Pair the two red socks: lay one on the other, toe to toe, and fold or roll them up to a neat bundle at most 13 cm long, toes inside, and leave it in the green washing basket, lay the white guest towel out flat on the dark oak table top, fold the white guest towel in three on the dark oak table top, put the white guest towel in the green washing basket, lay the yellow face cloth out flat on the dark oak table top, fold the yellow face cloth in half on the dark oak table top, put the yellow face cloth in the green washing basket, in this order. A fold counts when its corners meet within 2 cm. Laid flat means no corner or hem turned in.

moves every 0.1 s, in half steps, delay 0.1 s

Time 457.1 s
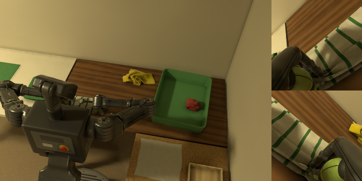C546 R454862552500600500506500600000t515536625i521549625m504548626r487547621l472549610e528805509 L400861561500600500480500402000t514463626i521449626m504447626r487453622l472451609e319804539

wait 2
R501498496
R499498492
R498498490
R498498490r500501500
R498500490t501506498i500501500m500502499r500505501l499505500 L499500496t502492497i500502499m500499499r500495500l499495501
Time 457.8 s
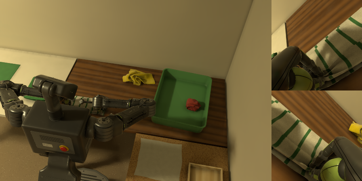C546 R454862551500600500506500600000t515536625i521549625m504548626r487547621l472549610e528805509 L400861561500600500480500402000t514463626i521449626m504447626r487453622l472451609e319804539

R498500490t500497499i501513502m500512499r499515501l499512501 L500500494t501502499i500489502m500491500r500490500l498487501
R500498489t500491499i500518501m500517499r499517500l500517500 L500500494t501509499i500485500m501486500r500478502l500481500e501496502
R501498491t500489500i500518501m500516500r501512500 L500498494t501511499i499482500m501487500r500484501e501494502
R499498492t500492500i500512499r501509500l501506499 L500498494i499487497m500493500r500490499
R497498492t500497500i500504498l501505499 L500498494t500504500i500495499m500498500l501496499
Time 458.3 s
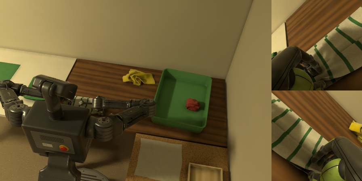C546 R454862549500600500506500600019t515529624i521563627m504564625r487563622l472564610e528806509 L400862560500600500480500402019t515470625i521437627m504435625r487435623l472434610e319804539

R497498492 L500498494
R499498492 L499498492
R499498492 L499498492i500501500
R499498492 L500498494
R499498492 L500498494
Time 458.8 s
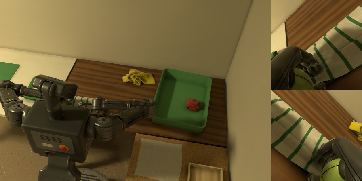C546 R454862547500600500506500600026t515526624i521567625m504568626r488568622l473569609e528806508 L400862558500600500480500402027t515474625i521432626m504433625r487432621l473430609e318804539

R499494492t500494500i500506501m500506500r500506500l500506500 L500494494t500505500i500495500m500495500r500494500l500495500
R501472491t500488500i500512501m500512500r500512500l500512500 L500470494498500501500t500512500i500488500m500488500r500488500l500490500
R501448491i500511500e503470508 L500446494i500489500
R500436494e500464511 L500436494496500501500l500493500
R500440494l500502500e501468508 L498440494
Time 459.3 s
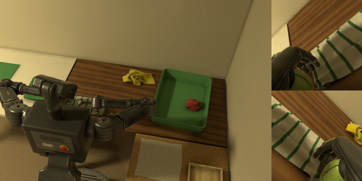C546 R454855545500600500506500600048t515516624i521578626m504579626r488579622l473581609e528803509 L400854556499600499480499402048t515485625i521422626m504422625r487421622l473421609e318802539

R501462496e499480504 L499462496496500501500
Re501490502 L501486497
hold
hold
R499498498
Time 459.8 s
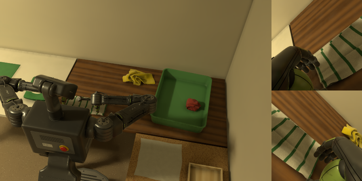C546 R454848545500600500506500600050t515514624i521579625m504579626r488580622l473582609e529799510 L400848556499600497480496402050t515486625i521421626m504421625r487421622l473418609e318797540

hold
L499498498
R499496498
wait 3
R504508528t500504500i500499500m500499500r500497500l500497500 L503508526t500496500i500502500m500501500r500503500l500503500
R506518559t501508499i500497500m500498499 L507518555t501492499i500504500m500502500
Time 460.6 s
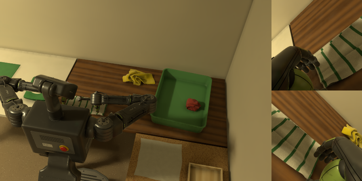C546 R453848545500600500506500600050t515514624i521579625m504579626r488580622l473582609e528798510 L400848556499600496480496402050t515486625i521421626m504421625r487421622l473418609e318797540

R509524573t500503500i500499500m500499500 L507524568500502500500t500497500i500501500m500501500e503502503
R509522573502502499500t500505500i500496500m500497500 L507524568t500494499i500504499m500503499e508500505
R510520569t500498500i500499500m500498500 L509522565500502500500t500502500i500501500m500502500
R509520565t500498500 L509522561t500502500m500501500
R506512540 L505512538i500499500
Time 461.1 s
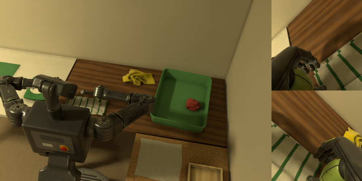C546 R456855565500600500507500600042t515520624i521576625m504576625r488577622l473579609e527800512 L402855575498600495478495402041t515480624i521425625m504424625r487423622l473421609e321798542

L502502512501500497500
L499496498
hold
hold
R500498500
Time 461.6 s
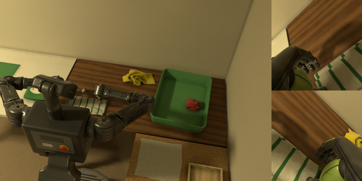C546 R457856568500600500507500600044t515518624i521576625m504576625r488577622l473579609e526801512 L402856578499600496478496402043t515482624i521424625m504424625r487423622l473421609e322799542

R501498502
hold
hold
hold
L497500474502506499500t500495500i500504500m500505500r500505500l500505500
L492502450504510499500
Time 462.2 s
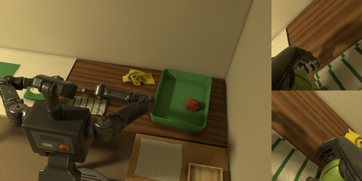C546 R457856569500600500507500600044t515518624i521576625m504576625r488577622l473579609e526801513 L402856578499600496478496402043t515482624i521424625m504424625r487423622l473421609e322799542

L489502440504512501500t500499500i500501500m500501500
L491504446504510499500t500496499i500502500m500501500
L493508456504508499500t500499500m500501500e483502487
L494512466502508499500t500497500i500501500
L497514480t500494500i500502500m500502500
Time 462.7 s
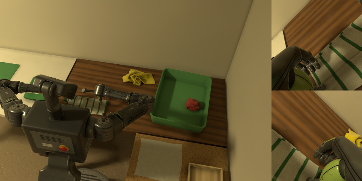C546 R457856569500600500507500600044t515518624i521576625m504576625r488577622l473579609e526801513 L400858565500600500469500405034t515477624i521428625m504428625r487428621l472426609e316801538

L498518490500502500500t500501500i500500501m500501500
L501520496
L499518498m500499500
L499512498
Li500500499
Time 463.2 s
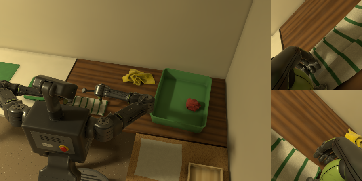C546 R457856569500600500507500600044t515518624i521576625m504576625r488577622l473579609e526801513 L399863563500600500467500406033t515477624i521428626m504429625r487428621l472426609e315803536

hold
hold
hold
L499504498t500508501i500493500m500491501r500493500l500493500
L500504500t500512500i500489500m499487500r500491500l500491500
L501504502t500513500i500489500m499486500l500493500
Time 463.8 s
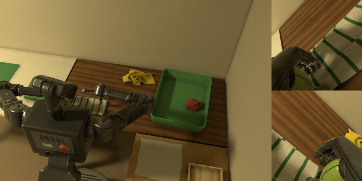C546 R457856569500600500507500600044t515518624i521576625m504576625r488577622l473579609e526801513 L400863563500600500467500406038t515479624i521425625m504427625r487425622l472422609e315803536

L501504502t500513500i500492500m500489501l500497500
L503504501m500493501
L503504501t500509500
L501504502i500499500m500496501
L501504502t501497500i500501500m500499500r500503500l500503500
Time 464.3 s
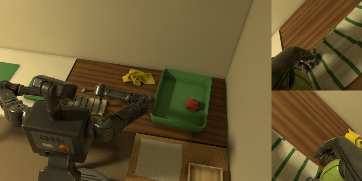C546 R457856569500600500507500600044t515518624i521576625m504576625r488577622l473579609e526801513 L400863564500600500467500406058t515489624i521416625m504417625r487420621l472417609e316803537

L501504502t501490500i500504500m500501500
Lt501489500
Lm500501501
Lt501493499i500503500m500502500r500501500l500501500
Lt500496500m500502501r500502500l500502500
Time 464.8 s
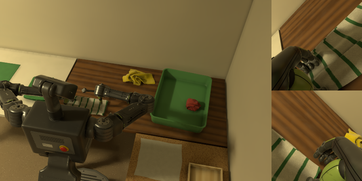C546 R457856569500600500507500600044t515518624i521576625m504576625r488577622l473579609e526801513 L400863565500600500467500406049t515483624i521419625m504418624r487422622l472420609e316803537

Lt500498500l500503500
Lr500502500
Lm500501500r500502500
Lt500500501l500501500
hold
L499502498t500501500r500501500
L499488498500496500500i500501500m500502500l500501500
L499472498500490500500t500499499i500502500r500501500
